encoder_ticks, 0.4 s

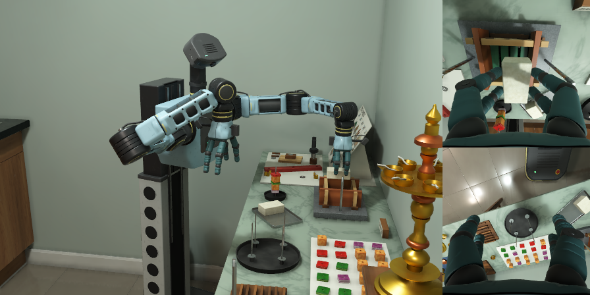R joints 134 84 -97 125 -64 116 137, 320 -328 294, 0 0 -100, 0 100 0, 112, tips 19 -66 131, 19 66 131, -19 66 131, -19 -66 131. L joints 93 33 -87 75 -88 96 -29, 558 179 156, -1 0 -100, 32 -95 0, 43, tips 19 30 130, 19 -29 131, -19 -30 131, -19 29 131. Torso joints 645. Base. Camera 969 -1607 776, -43 85 -29, 89 45 0
3568,3000,940,3466,1322,3368,3605,112,19,-66,131,19,66,131,-19,66,131,-19,-66,131,3109,2426,1059,2906,1044,3135,1716,43,19,30,130,19,-29,131,-19,-30,131,-19,29,131,645,0,0,2048

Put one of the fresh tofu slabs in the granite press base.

3569,3000,940,3466,1322,3368,3605,112,19,-66,131,19,66,131,-19,66,131,-19,-66,131,3084,2430,1047,2894,1024,3105,1679,28,19,28,130,19,-24,130,-19,-26,130,-19,25,130,645,0,0,2048
